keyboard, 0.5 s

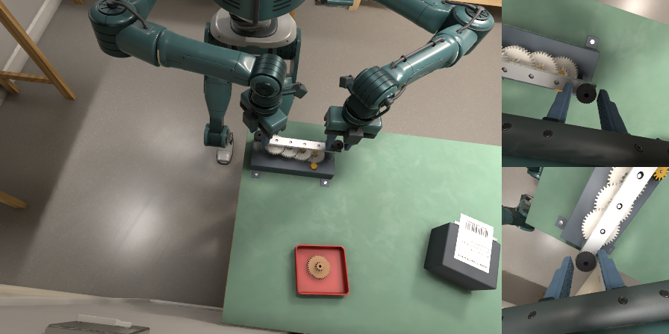R 51 626 378, 0 100 -1, 60 0 -80, 37. L 246 624 354, 0 100 -1, 100 0 -8, 37. Base. Camera 735, 4 91 42, 100 -5 0

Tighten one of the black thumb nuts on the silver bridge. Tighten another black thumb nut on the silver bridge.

R> q57 L> q57
